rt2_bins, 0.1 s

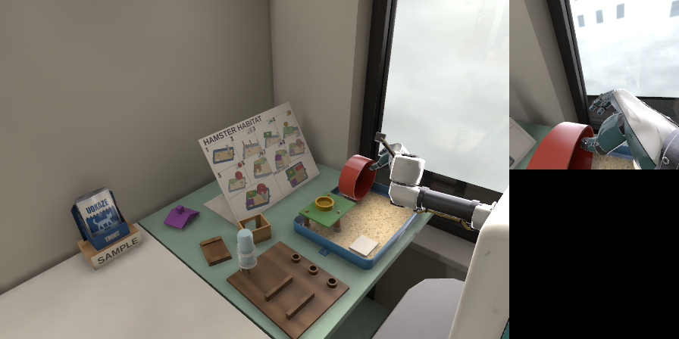R 475 -594 143, 73 -23 -64, -7 -96 26, 56, tips 14 10 125, 24 79 126, 2 82 126, -10 41 60, -22 40 55. Base. Camera 44 332 689, 64 -58 -50, -70 -71 -7

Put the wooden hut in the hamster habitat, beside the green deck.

0 127 138 138 118 133 144 0 128 127 128 128 129 128 130 129 128 128 129 129 128 128 129 128 128 128
